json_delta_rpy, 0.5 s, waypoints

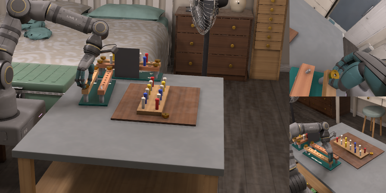R 373 87 79, 0 -1 -100, -43 -90 1, 18, tips 11 23 104, 18 54 105, 4 54 104. Base. Camera 834 -1588 662, -13 93 -34, 99 15 2

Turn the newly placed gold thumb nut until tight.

{"arm": {"position": {"x": -0.8, "y": -1.0, "z": 2.0}, "rotation": {"roll": 0.4, "pitch": 0.0, "yaw": 25.7}, "grip": 0.27, "thumb": {"thumb_x": 0.2, "thumb_y": -1.5, "thumb_z": 0.1}, "index": {"index_x": 0.1, "index_y": 1.2, "index_z": 0.2}, "middle": {"middle_x": 0.0, "middle_y": 2.5, "middle_z": 0.1}}, "base": {"forward": -0.1, "left": 0.1, "turn_left": 0.0}}
